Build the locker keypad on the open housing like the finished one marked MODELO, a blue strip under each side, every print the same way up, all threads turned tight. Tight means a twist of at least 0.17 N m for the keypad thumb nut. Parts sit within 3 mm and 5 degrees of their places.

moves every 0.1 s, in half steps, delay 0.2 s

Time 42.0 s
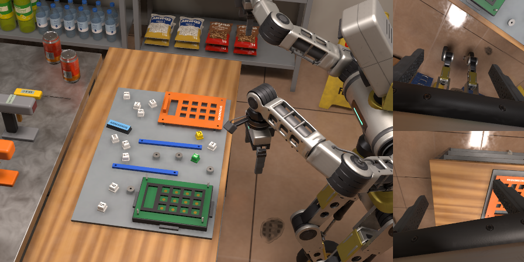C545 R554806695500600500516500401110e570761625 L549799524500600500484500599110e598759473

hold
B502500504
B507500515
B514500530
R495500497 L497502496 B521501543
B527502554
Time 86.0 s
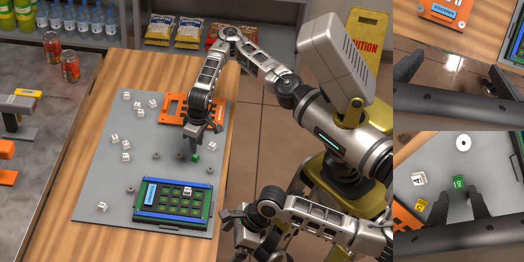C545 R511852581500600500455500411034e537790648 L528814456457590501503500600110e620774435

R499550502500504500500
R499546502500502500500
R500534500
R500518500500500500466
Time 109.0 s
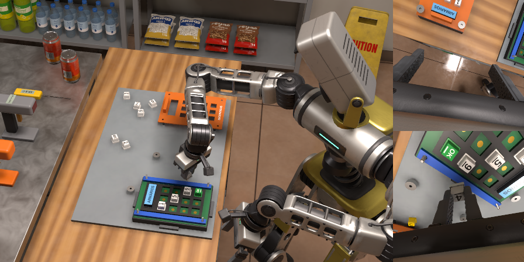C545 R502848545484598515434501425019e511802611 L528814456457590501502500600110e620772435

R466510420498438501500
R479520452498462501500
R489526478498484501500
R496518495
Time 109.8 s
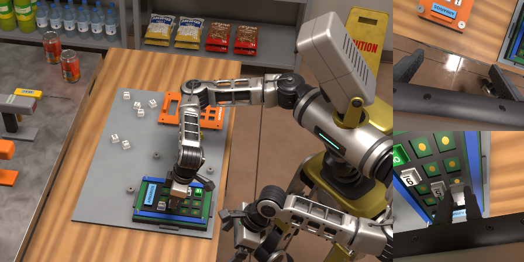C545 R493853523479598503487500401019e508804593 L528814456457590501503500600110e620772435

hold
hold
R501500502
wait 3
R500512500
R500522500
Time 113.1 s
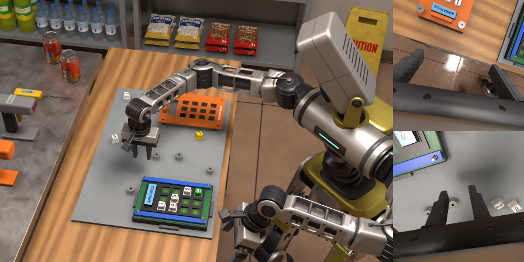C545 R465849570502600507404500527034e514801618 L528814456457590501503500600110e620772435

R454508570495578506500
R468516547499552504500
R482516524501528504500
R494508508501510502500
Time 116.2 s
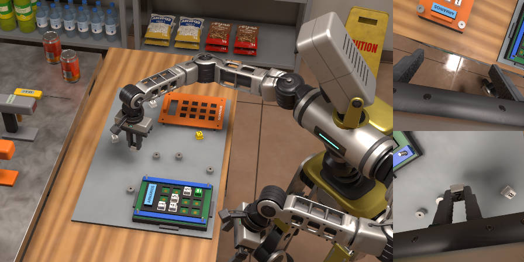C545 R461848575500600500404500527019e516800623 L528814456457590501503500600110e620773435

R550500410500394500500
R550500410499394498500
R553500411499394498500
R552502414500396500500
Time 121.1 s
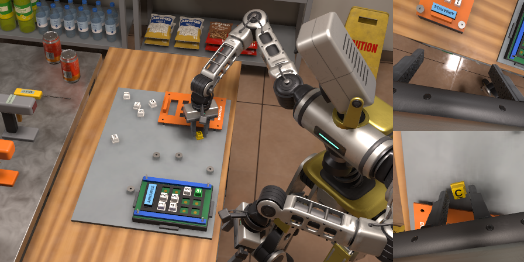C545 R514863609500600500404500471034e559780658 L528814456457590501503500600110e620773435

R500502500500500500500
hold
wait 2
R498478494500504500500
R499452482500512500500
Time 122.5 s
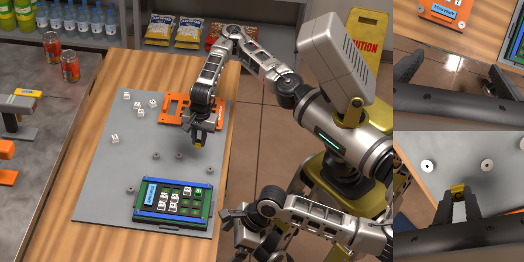C545 R512848579500600500407500537019e536791647 L528814456457590501503500600110e620773435

R494500368501588502500
R496500368499588502500e442526373
R498504373498584501500e459520377
R496510382498578501500e474520385
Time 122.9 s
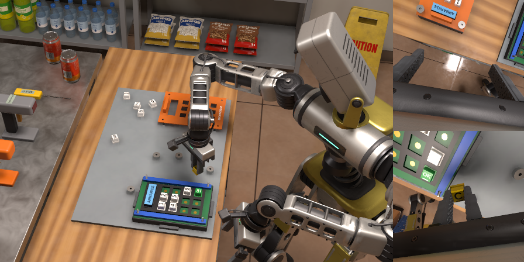C545 R511848550500600501449499586019e515802621 L528814456457590501502500600110e620773435

R498520409498562501500
R499528440500540500500
R500522471500520500500
R500510492498508501500
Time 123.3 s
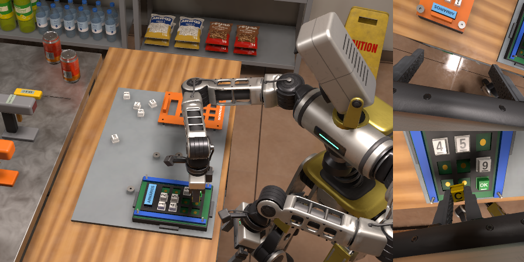C545 R510850525500600500504500600019e509806596 L528814456457590501502500600110e620773435

hold
hold
R500512500
R500522500
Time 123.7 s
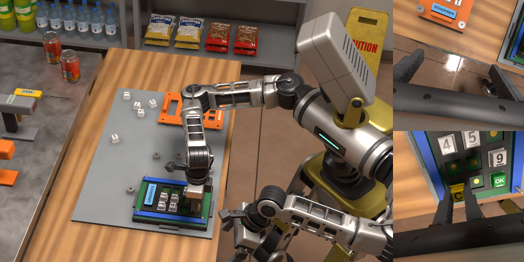C545 R510853521500600500514500599019e509808593 L528814456457590501503500600110e620773435

R500526500
R500522500
R500512500
R500504500
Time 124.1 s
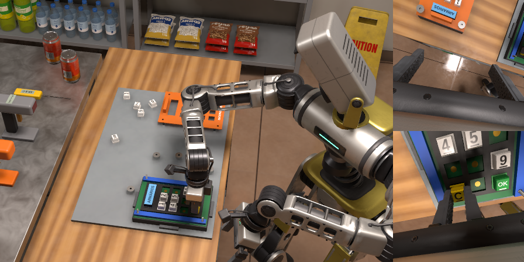C545 R510857521500600500513500599019e509809593 L528814456457590501503500600110e620773435

hold
hold
R500502500500500500510
R500502500500500500506
hold
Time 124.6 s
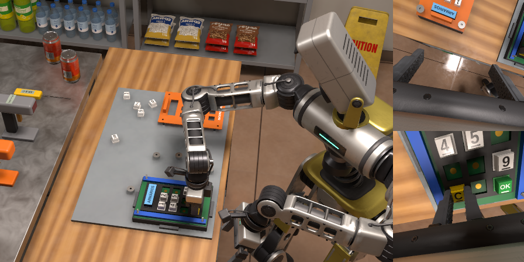C545 R510858521500600500513500599019e509810593 L528814456457590501503500600110e620773435

hold
R500486500
R498462501
R487450512500504500500
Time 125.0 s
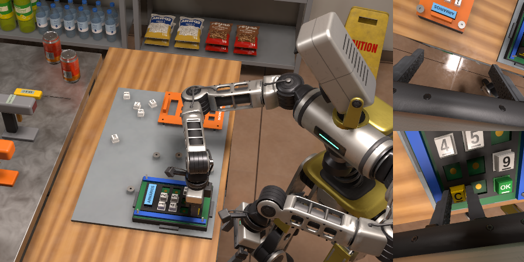C545 R510859521500600500513500599025e509810593 L528814456457590501503500600110e620773435

R470458534501512502500
R447472560501522502500
R424488583501532502500
R412498597501538504509
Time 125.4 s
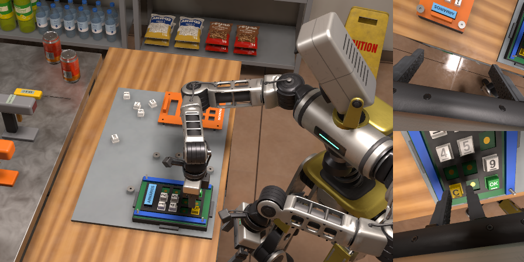C545 R507850525499600500518500598025e509806596 L528814456457590501503500600110e620773435

R407502601504540505500
R407500603504540505500
R407500603503538503500
R407500603503538503500
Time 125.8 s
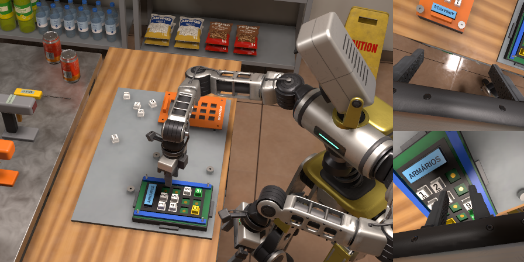C545 R489848545497600502544500590034e512803612 L528814456457590501503500600110e620773435

R407500603504540505500
R407500603504540505500
R407500603504538505500
R409500600504538505500
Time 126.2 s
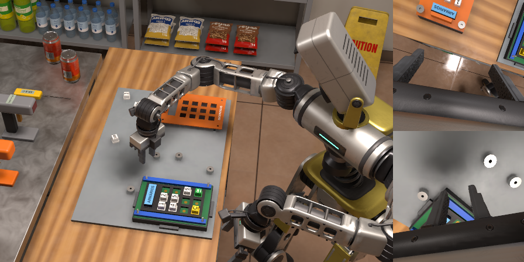C545 R468848568495600505569500573034e515801621 L528814456457590501503500600110e620773435

R411502595505538503500
R427508578505530503500
R451520552503520503500
R471520529502512501500
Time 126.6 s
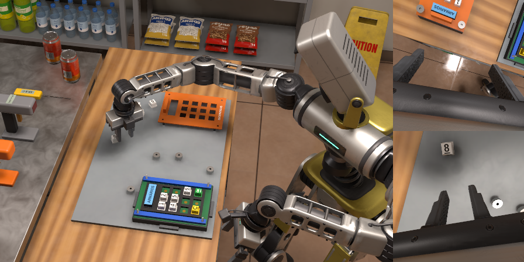C545 R448849591495599509587500549034e514800619 L528814456457590501503500600110e620773435

R488510510
R496502499501500502500
R499500498
hold
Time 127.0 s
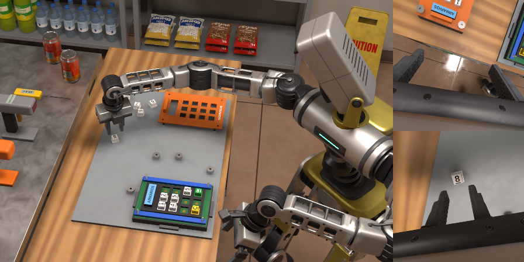C545 R441852599496599511592499540034e512801614 L528814456457590501503500600110e620773435

R500504500
R497510505
R497522509
R498534509
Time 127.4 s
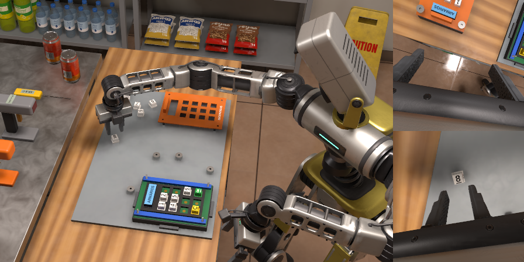C545 R441852599495599511592500540034e512801615 L528814456457590501503500600110e620773435

R500540506
R499542502
R498536501500502500500
R500522500
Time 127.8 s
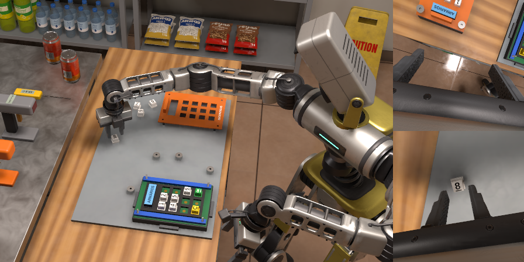C545 R440859601495599511592500540034e512803614 L528814456457590501503500600110e620773435

R500510500500500500466
hold
hold
hold
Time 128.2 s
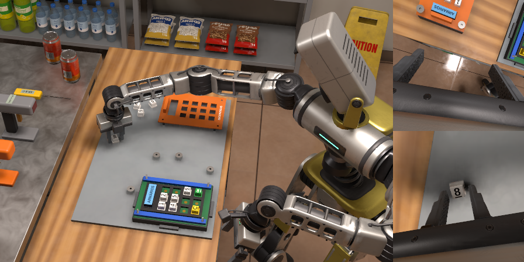C545 R440864601496599511592500539024e512805613 L528814456457590501503500600110e620773435

hold
hold
R500500500500500500515
hold
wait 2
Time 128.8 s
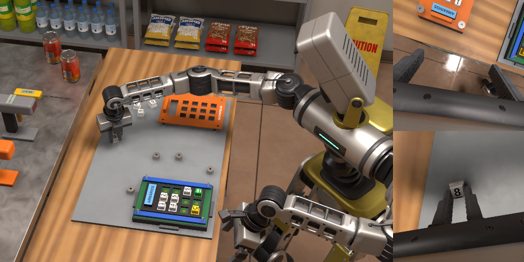C545 R440864601495599511592500539033e512805613 L528814456457590501503500600110e620773435

R500492500
R500478500
R500462500
R502452499
R500454500
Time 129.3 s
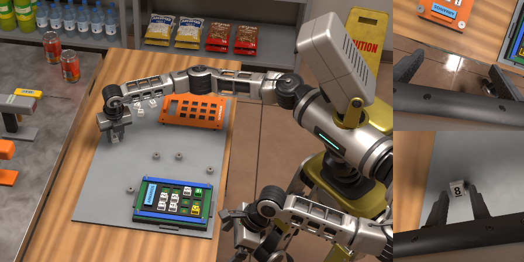C545 R440862601495599511592500539034e512804614 L528814456457590501503500600110e620773435

R500466500
R500480500
hold
hold
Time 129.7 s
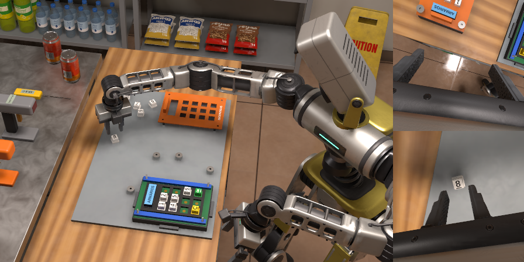C545 R440853601495599511592500539034e512801614 L528814456457590501503500600110e620773435

hold
hold
R499522504
R496544507
R495552506
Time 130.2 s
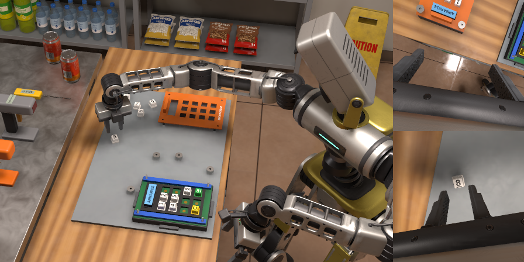C545 R440852601495599511592500539034e512801614 L528814456457590501503500600110e620773435

R499548502
R501532502
R498518501500500500466
hold
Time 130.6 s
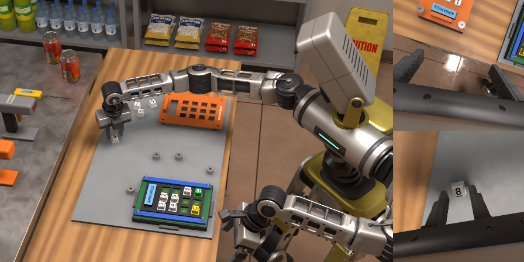C545 R440862602496599511592500539034e512804613 L528814456457590501503500600110e620773435

R500502500
hold
hold
hold
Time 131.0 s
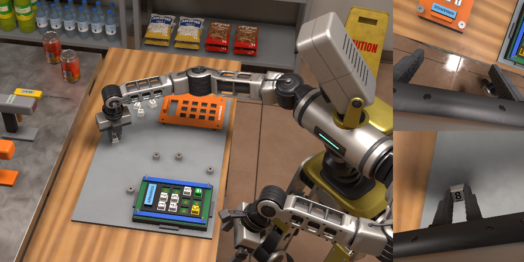C545 R439864602496599511592500539019e512805612 L528814456457590501503500600110e620773435

R505478496500498500500
R512452486500494500500e507474525
R531428464500484500500e511472536
R553422440500474500500e517476545
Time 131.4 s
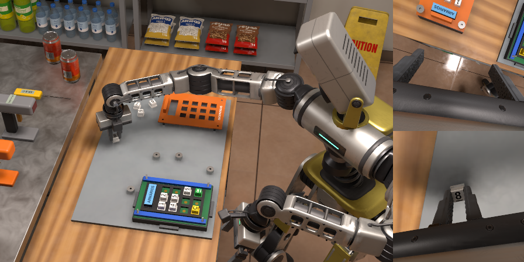C545 R440861601495599511591500541019e512805614 L528814456457590501503500600110e620773435

R572446420500468500500
R583476408499462498500
R588494403499460498500
R587500401499460498500
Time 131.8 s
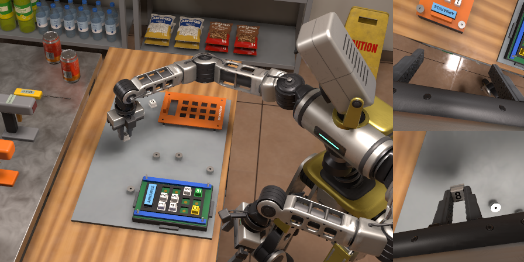C545 R453848587492599510581501559019e515799622 L528814456457590501503500600110e620773435

R587502401499458498500
R589502400499458498500
R589500400499458498500
R587500401499458498500
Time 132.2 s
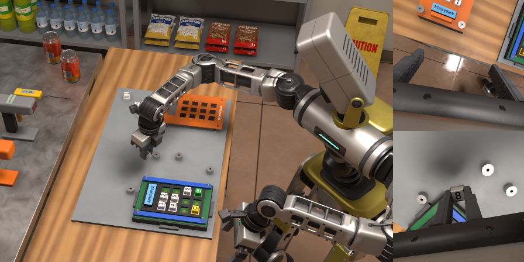C545 R472848565490599507559500581019e516800623 L528814456457590501503500600110e620773435

R586500402500460500500
R584502404500462500500e480508439
R574506418499466498500
R560514434499472498500
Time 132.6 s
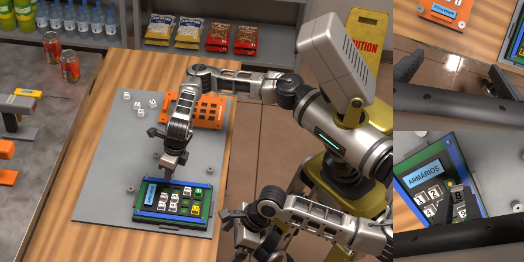C545 R492848543488599504531500595019e512803613 L528814456457590501503500600110e620773435

R536524460498482501500
R516528483498492501500
R505518494
hold
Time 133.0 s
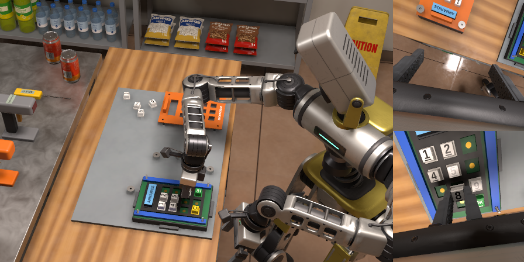C545 R502851531488599502513500599019e509806602 L528814456457590501503500600110e620773435

hold
hold
R499512502
R498524501
R500528500
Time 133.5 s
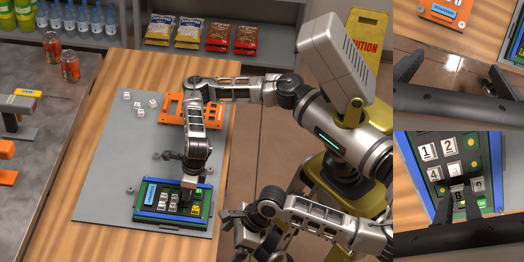C545 R503853531488599501513500599019e509807602 L528814456457590501503500600110e620773435

R500522500
R500512500
hold
hold
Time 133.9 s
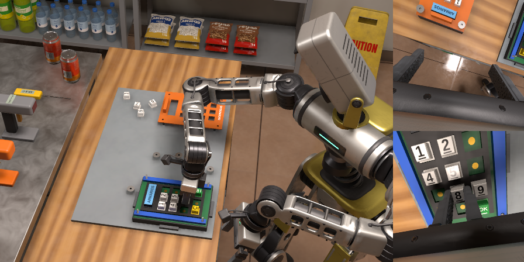C545 R503858531488599501513500599019e510809602 L528814456457590501503500600110e620773435

R500502500500500500510
R500502500500500500506
hold
hold
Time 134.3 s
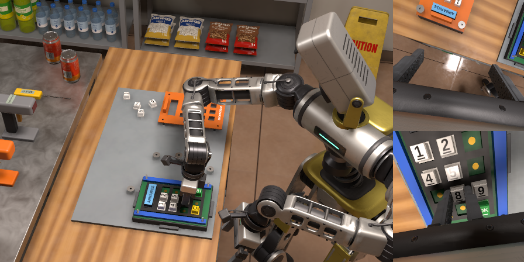C545 R503859531488599501513500599029e510809602 L528814456457590501503500600110e620773435

R500486500
R500462500
R497450505
R492454517
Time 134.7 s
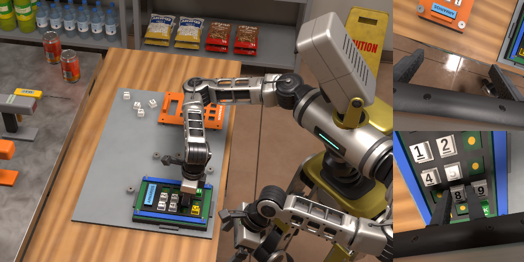C545 R503858531488599502513500599025e510808602 L528814456457590501503500600110e620773435

R483470542501498498500
R468486576499496496500
R455498603499496496509
R451500617501496496500
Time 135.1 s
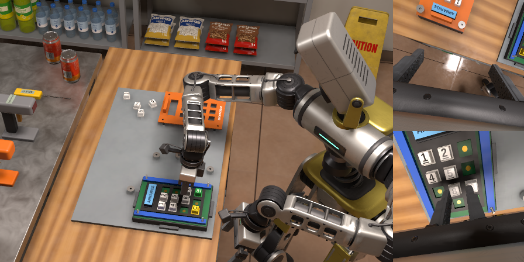C545 R501848535488599502513500599025e510804606 L528814456457590501503500600110e620773435

R449502624501496496500
R447500624499496496500
R450500626501496496500
R449500624501496496500
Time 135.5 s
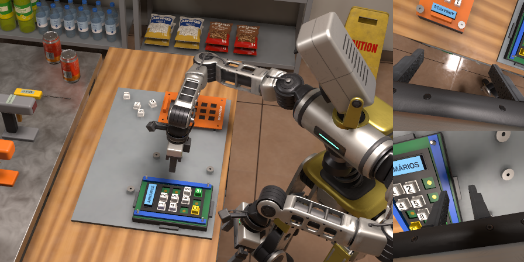C545 R490848560492600501509500600034e519800628 L528814456457590501503500600110e620773435

R447500624501494496500
R447500624501494496500
R449500624499496496500
R447500624499496498500
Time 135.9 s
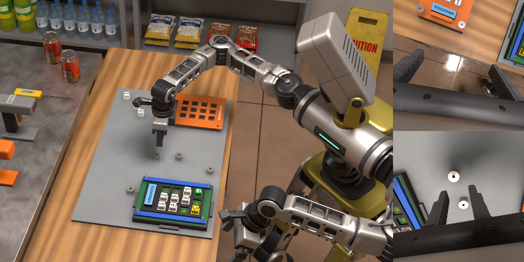C545 R479848588495600500506500600034e530794642 L528814456457590501503500600110e620773435

R449502624501494498500
R451504617501494496500
R460510597
R472522567502498499500
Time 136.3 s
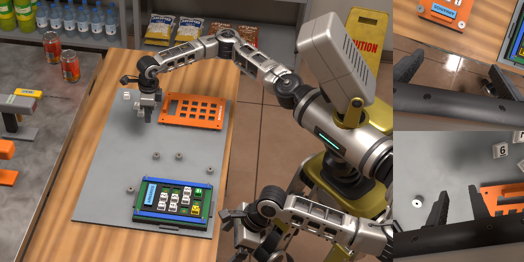C545 R468848616498600499503501600034e534791646 L528814456457590501503500600110e620773435

R484522536502498499500
R493512512502498499500
hold
hold
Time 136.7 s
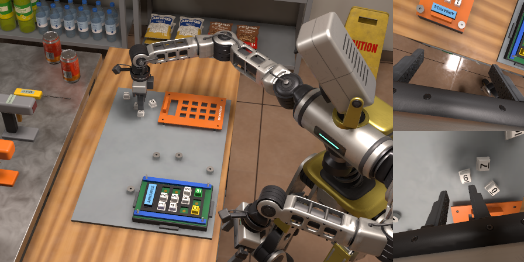C545 R461852632500600499501501600034e532793644 L528814456457590501503500600110e620773435

hold
hold
R498508507500500500492
R496516514
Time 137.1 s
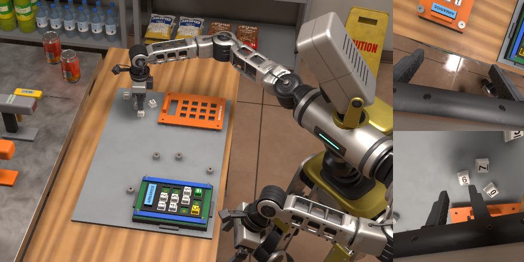C545 R461852632500600500500500600034e532793644 L528814456457590501503500600110e620773435

R496528514
R495538512
R496542507
R499540502
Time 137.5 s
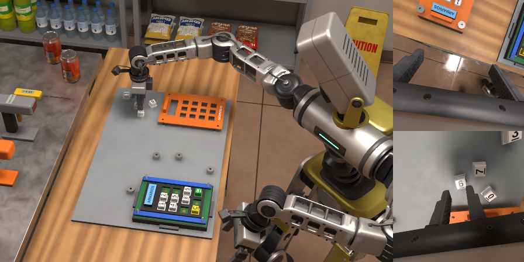C545 R460855635500600500500500600026e532794644 L528814456457590501503500600110e620773435

R500528500
R500514500
R500506500
R500502500500500500474
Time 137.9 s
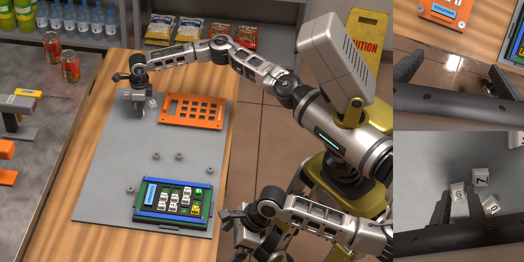C545 R460864636500600500500500600026e530795642 L528814456457590501503500600110e620773435

hold
hold
hold
hold
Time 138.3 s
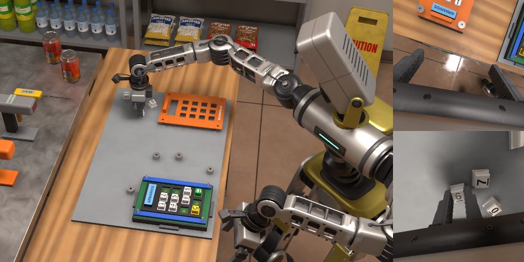C545 R460864636500600500500500600019e530795642 L528814456457590501503500600110e620773435

hold
R503478495
R508452483
R518430455500502500500
R528422425500504500500
R537444399500504500500
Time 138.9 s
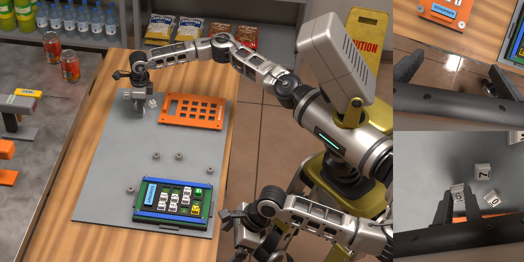C545 R461857633500600500501500600019e531794643 L528814456457590501503500600110e620773435

R543476385499504498500
R546494380499504498500
R545500378499504498500
R545500378498506499500
